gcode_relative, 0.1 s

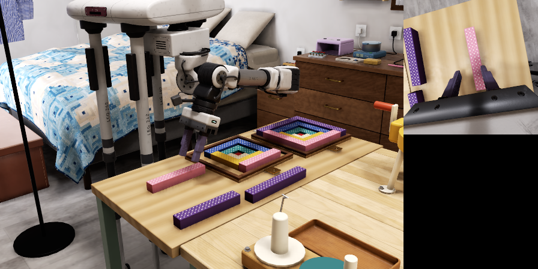R 573 -374 935, -6 -41 -91, -99 14 0, 45. Camera 1337 -1129 1391, -64 68 -35, 74 68 -4

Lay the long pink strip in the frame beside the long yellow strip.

G91 G1 X-5.5 Y-8.8 Z-7.1 A0.1 B0.0 C-0.2 S45.5
